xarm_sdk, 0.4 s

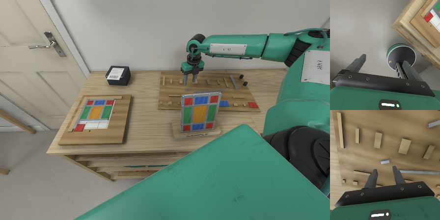R 566 -434 76, 0 0 -100, -13 -99 0, 45. L 384 401 274, 0 0 -100, 0 -100 0, 110. Base. Head -28 52. Camera 120 -35 549, 54 -29 -79, -47 -88 0
right.set_servo_cartesian([566.4, -434.3, 75.6, 180.0, -0.2, -7.7])
right.set_gripper_position(346)
left.set_servo_cartesian([383.7, 401.1, 274.1, 179.9, 0.1, 0.0])
left.set_gripper_position(850)
base.move(0.0, 0.0, 0.0)
head.move(-28.0, 51.8)

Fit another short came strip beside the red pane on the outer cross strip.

right.set_servo_cartesian([569.9, -436.1, 31.9, 179.9, -0.2, -7.6])
right.set_gripper_position(308)
left.set_servo_cartesian([383.9, 401.0, 274.0, 179.9, 0.1, 0.0])
